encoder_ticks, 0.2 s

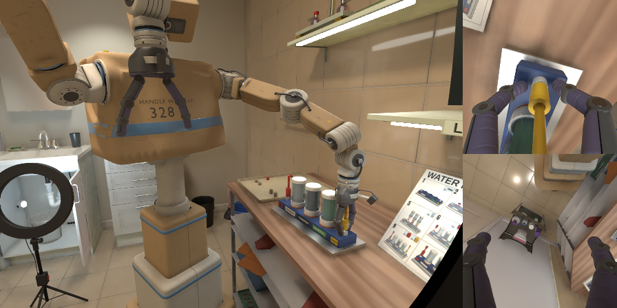R joints 134 27 -95 119 -83 41 93, 292 -189 1235, 0 0 -100, 0 100 0, 126, tips 0 -74 146, 0 74 147. L joints 77 12 -126 30 -56 24 -155, 496 326 867, 1 1 -100, -7 -100 -1, 31, tips 0 24 146, 0 -24 146. Torso joints 622. Base. Camera 765 -442 1286, -70 68 -22, 70 71 -2
3574,2355,964,3405,1100,2518,3106,126,0,-74,146,0,74,147,2925,2190,615,2390,1408,2324,288,31,0,24,146,0,-24,146,622,0,0,2048

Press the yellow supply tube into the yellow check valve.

3575,2354,963,3402,1098,2520,3103,126,0,-74,146,0,74,147,2920,2197,623,2406,1407,2310,290,32,0,24,146,0,-24,146,621,0,0,2048
